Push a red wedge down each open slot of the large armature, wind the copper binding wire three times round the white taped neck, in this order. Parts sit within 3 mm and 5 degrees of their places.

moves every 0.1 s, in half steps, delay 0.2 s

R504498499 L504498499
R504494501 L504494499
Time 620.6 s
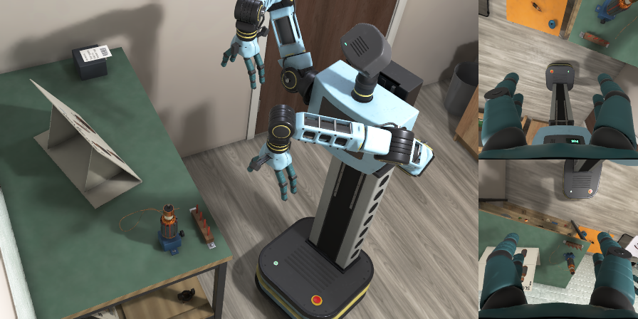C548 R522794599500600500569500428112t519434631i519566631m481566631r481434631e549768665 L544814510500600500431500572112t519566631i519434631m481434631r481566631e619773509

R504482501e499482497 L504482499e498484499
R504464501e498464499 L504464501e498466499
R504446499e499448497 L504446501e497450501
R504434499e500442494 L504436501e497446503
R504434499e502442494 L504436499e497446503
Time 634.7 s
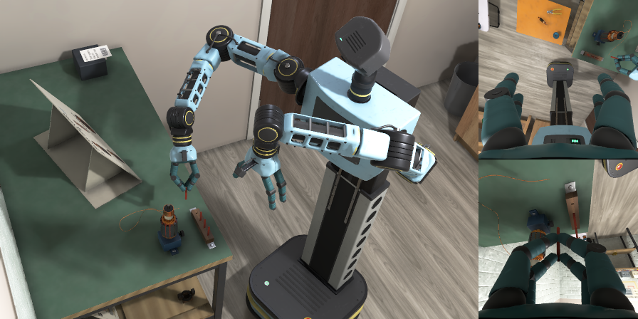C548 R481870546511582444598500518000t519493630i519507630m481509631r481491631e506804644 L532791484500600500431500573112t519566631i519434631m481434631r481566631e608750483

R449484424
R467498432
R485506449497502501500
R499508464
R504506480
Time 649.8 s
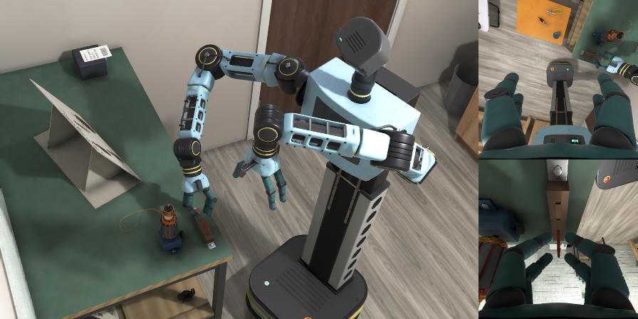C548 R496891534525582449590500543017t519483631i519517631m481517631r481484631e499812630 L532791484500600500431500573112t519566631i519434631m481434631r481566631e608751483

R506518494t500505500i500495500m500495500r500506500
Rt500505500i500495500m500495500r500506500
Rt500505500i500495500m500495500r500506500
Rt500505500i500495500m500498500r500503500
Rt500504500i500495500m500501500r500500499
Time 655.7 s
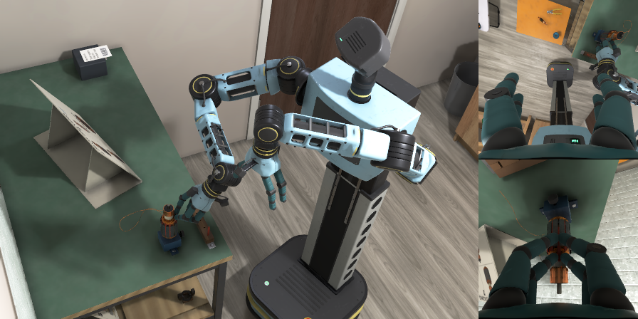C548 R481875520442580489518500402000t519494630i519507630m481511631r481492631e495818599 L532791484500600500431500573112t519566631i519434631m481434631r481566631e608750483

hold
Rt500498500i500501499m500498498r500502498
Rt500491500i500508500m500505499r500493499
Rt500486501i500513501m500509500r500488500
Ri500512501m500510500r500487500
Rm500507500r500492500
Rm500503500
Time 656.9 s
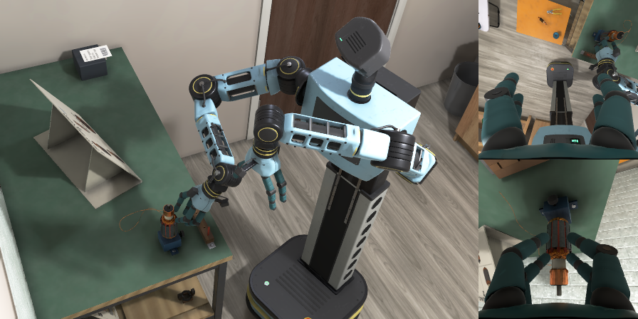C548 R482875519442580489519500402025t519479631i519521631m481521631r481479631e495818599 L532791484500600500431500573112t519566631i519434631m481434631r481566631e608750483

R553504530501420498500e497472592
R548510535501398498500
R541514535501388498500
R534518530503384499500
R527522526503384499500
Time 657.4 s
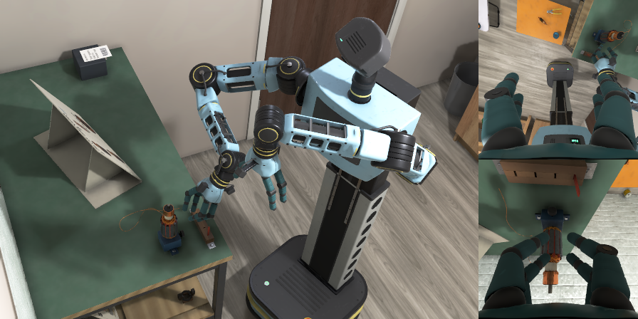C548 R490876523451581467555500417025t519479631i519521631m481521631r481479631e495814613 L533791484500600500431500573112t519566631i519434631m481434631r481566631e608750483

R521524520501384498500
R517526514501384498500
R511528506498386499500
R506532500498392499500
R507534492496416499500
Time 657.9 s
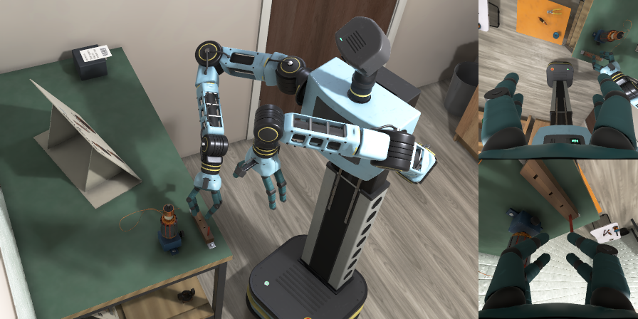C548 R497882528493583444599500487025t519479631i519521631m481521631r481479631e499808630 L532791484500600500431500573112t519566631i519434631m481434631r481566631e608751483

R509534490496444499500
R509526492
hold
hold
hold
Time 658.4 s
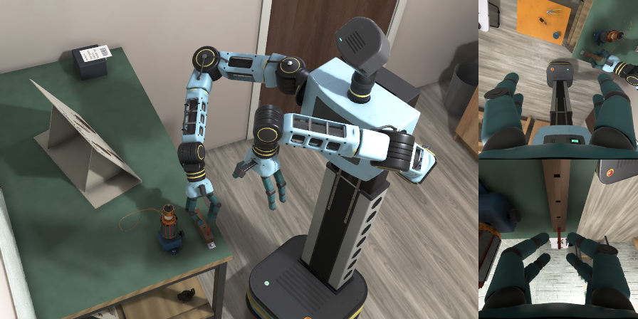C548 R499889527525582448591500542025t519479631i519521631m481521631r481479631e497810624 L532791484500600500431500573112t519566631i519434631m481434631r481566631e608750483

hold
R503498499500498500500
hold
hold
R504500501
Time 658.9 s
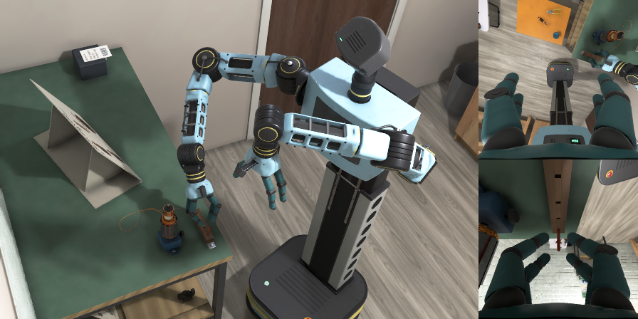C548 R499889527525582448590500543025t519479631i519521631m481521631r481479631e497810624 L532791484500600500431500573112t519566631i519434631m481434631r481566631e608751483

hold
R504502499t500506500i500495500m500495500r500505500
R505508497
R506514494t500506500i500495500m500495500e495500484
R507518492501502503500t500506500i500495500m500495500r500505500e495504482
R507520492t500506500i500495500m500495500e495504482
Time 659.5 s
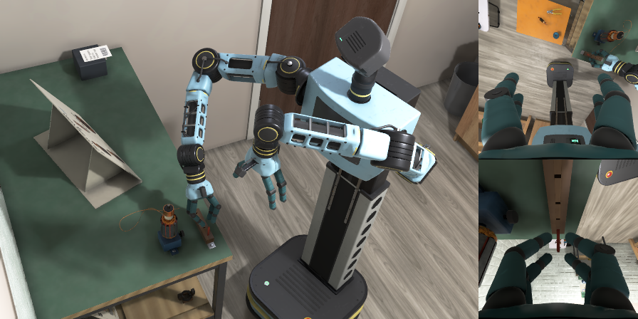C548 R500891527525582448590500544017t519484631i519517631m481517631r481483631e497811624 L532791484500600500431500573112t519566631i519434631m481434631r481566631e608750483

R506520494t500506500i500495500m500495500r500505500
R506514496t500506500i500495500m500495500r500505500
R505508497t500505500i500495500m500495500r500505500
Ri500495500m500495500r500505500
Ri500495500m500500499r500499500
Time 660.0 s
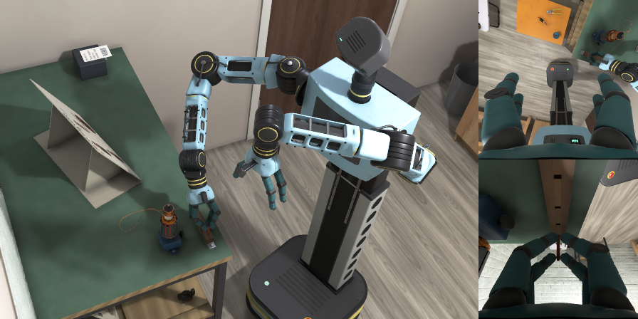C548 R500895526524582448590500543001t519493632i519510631m481510631r481489631e496812621 L532791484500600500431500573112t519566631i519434631m481434631r481566631e608750483

Rt500504498i500496498m500496498r500504498
Ri500496497m500495497r500505497
R503492499i500496497m500495498
R504478499r500505498
R500460500500502500500
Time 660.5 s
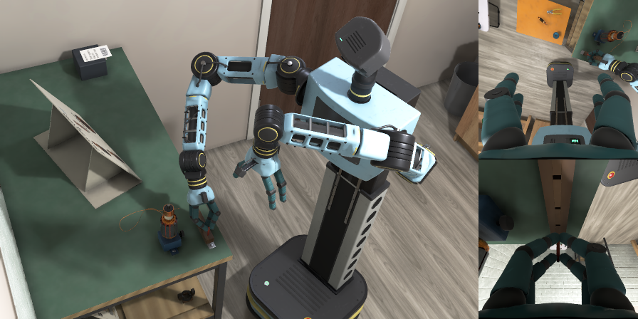C548 R500895526524582448590500543000t519495631i519508631m481509631r481490631e496812620 L532791484500600500431500573112t519566631i519434631m481434631r481566631e608750483

R496442501500508500500
R487438500500516500500
R479448501500526500500
R473466499500532500500
R470480501500534500500
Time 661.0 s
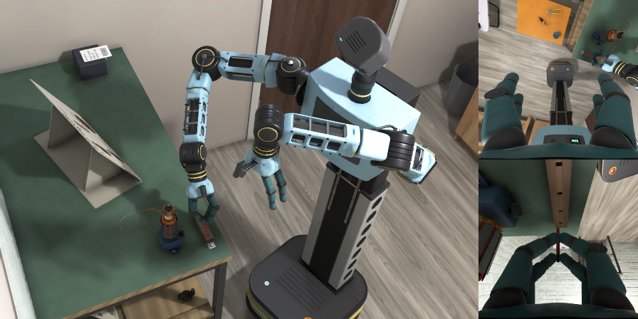C548 R499885526521582447593501537000t519496631i519508631m481509631r481490631e496809624 L532791484500600500431500573112t519566631i519434631m481434631r481566631e608750483

R475488500500528500500
Ri500496499
R498496499500508500500
Ri500496498
Ri500496498
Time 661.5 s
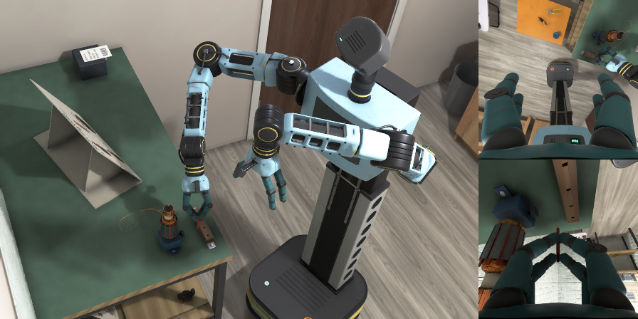C548 R493882526510582444598500519000t519496631i519508631m481509631r481490631e497807626 L532791484500600500431500573112t519566631i519434631m481434631r481566631e608750483

hold
R504496501500502500500t500502498
R504484499500516500500t500502499
R509466499500534500500t500502499
R513450494500562500500
R512442489500584500500
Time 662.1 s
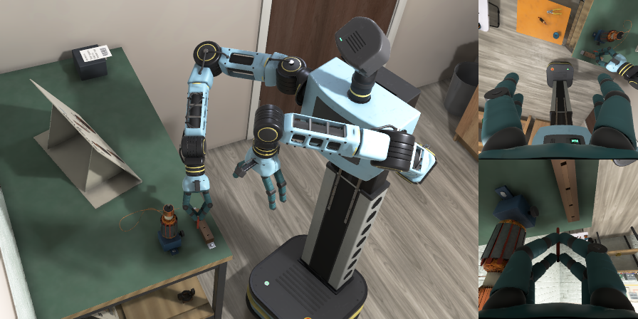C548 R493881526509582444599500515000t519495631i519508631m481509631r481490631e497806627 L532791484500600500431500573112t519566631i519434631m481434631r481566631e608750483

R511442480497600501500e488496465
R505446472497608501500i500497499
R500454466495610503500
R497462463497610503500
R496470461497610503500
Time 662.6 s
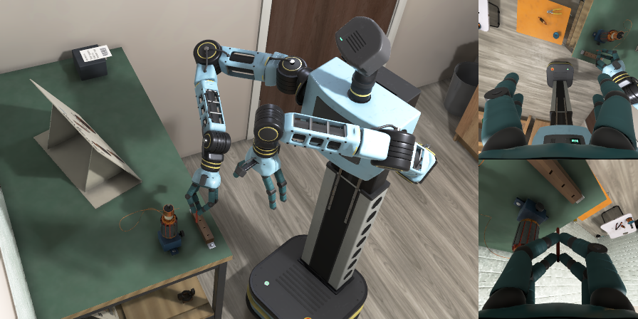C548 R494871523476583449591500458000t519495631i519508631m481509631r481490631e496805624 L533791485500600500431500573112t519566631i519434631m481434631r481566631e608750483

R494474460499610502500
R492478460499610502500e511516346
R488482460501610503500e522510351
R483486461501608503500
R478490463501608503500
